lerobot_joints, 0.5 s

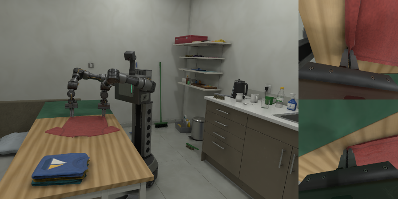R joints 106 33 -124 94 -52 11 102, 587 -244 17, 11 18 -98, -77 64 4, 3. L joints 109 -13 -113 111 -58 6 82, 368 -54 15, 3 -2 -100, 76 -65 3, 4. Torso joints 626. Base. Camera 1495 1455 592, -75 -63 -21, -65 76 4
{"right_j1.pos": 106.0, "right_j2.pos": 33.0, "right_j3.pos": -123.5, "right_j4.pos": 94.0, "right_j5.pos": -52.0, "right_j6.pos": 11.4, "right_j7.pos": 102.1, "right_grip.pos": 3, "left_j1.pos": 109.2, "left_j2.pos": -12.9, "left_j3.pos": -113.5, "left_j4.pos": 110.7, "left_j5.pos": -57.6, "left_j6.pos": 6.4, "left_j7.pos": 81.7, "left_grip.pos": 4, "t1.pos": 625.6, "forward.pos": 0.0, "left.pos": 0.0, "turn_left.pos": 0.0}

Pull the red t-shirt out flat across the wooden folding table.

{"right_j1.pos": 105.9, "right_j2.pos": 32.9, "right_j3.pos": -123.7, "right_j4.pos": 92.4, "right_j5.pos": -52.0, "right_j6.pos": 12.2, "right_j7.pos": 100.9, "right_grip.pos": 22, "left_j1.pos": 109.1, "left_j2.pos": -12.6, "left_j3.pos": -113.3, "left_j4.pos": 112.0, "left_j5.pos": -57.7, "left_j6.pos": 5.8, "left_j7.pos": 82.6, "left_grip.pos": 22, "t1.pos": 625.5, "forward.pos": 0.1, "left.pos": 0.0, "turn_left.pos": 0.0}
